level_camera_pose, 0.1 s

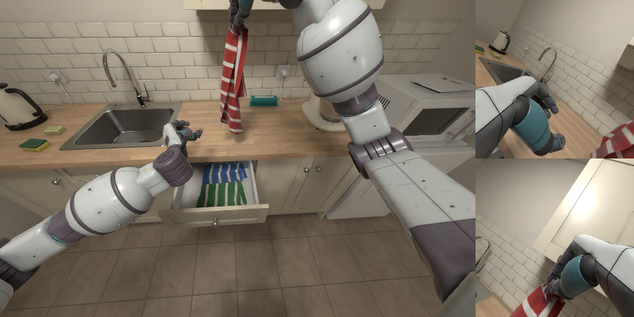R -6 39 643, -30 71 63, -30 -70 65, 0, tips 21 47 154, 30 64 155, 6 62 155. L -186 372 541, 38 36 85, 87 16 -46, 44, tips 21 -26 153, 30 -90 154, 6 -90 154. Base. Head -5 45. Camera 1448, 0 71 71, 100 0 0
R499510411470571563470430565000t500500500i500500500m500500500 L453593385538536585587516454044t500500500i500500500m500500500 B500500500 E500500

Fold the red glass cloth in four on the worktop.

Rt502518494i499489496m500495498 L462595384533530589592508463044m500500501
